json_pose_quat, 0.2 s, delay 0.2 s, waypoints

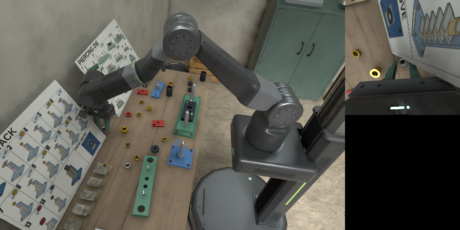R 718 34 30, 0 1 -100, 98 -18 0, 32. Base. Camera 381 665 775, 6 -71 -70, -99 -14 6
{"arm": {"position": [0.718, 0.034, 0.030], "rotation": [0.003, -0.767, -0.642, -0.002], "gripper": 0.032}, "base": [0.000, 0.000, 0.000]}

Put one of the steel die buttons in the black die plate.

{"arm": {"position": [0.718, 0.035, 0.020], "rotation": [-0.001, -0.764, -0.645, -0.002]}}
